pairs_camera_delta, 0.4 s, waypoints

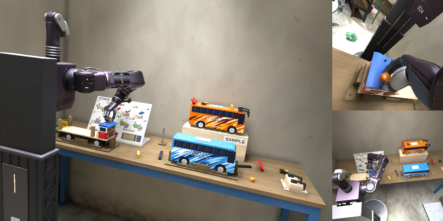R -351 60 1531, -11 97 20, -61 9 -78, 20, tips 13 23 104, 20 56 105, 5 56 106, -8 34 54, -18 33 49. Base. Camera 1358, 11 -97 -20

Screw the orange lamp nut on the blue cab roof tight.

position x=+1 y=+0 z=+0 rotation rx=-1.7 ry=+17.3 rz=+3.3 grip=-15 thumb thumb_x=-1 thumb_y=+6 thumb_z=-2 index index_x=+0 index_y=-4 index_z=-1 middle middle_x=+0 middle_y=-6 middle_z=-2 ring ring_x=+0 ring_y=+0 ring_z=-3 little little_x=+1 little_y=+0 little_z=-3 | base forward=+0 left=+1 turn_left=+0.0
